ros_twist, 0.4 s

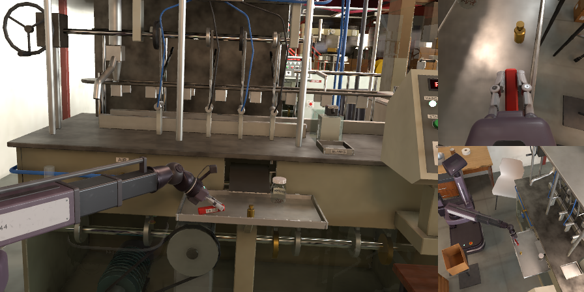R 631 615 37, 78 19 -59, 24 -97 0, 19. Camera 664 -774 548, -3 98 -21, 100 4 4

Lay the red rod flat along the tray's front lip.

twist: {linear: {x: 0.127, y: 0.081, z: 0.027}, angular: {x: 0.03, y: -0.17, z: -0.14}}
gripper: {position: 0.000}
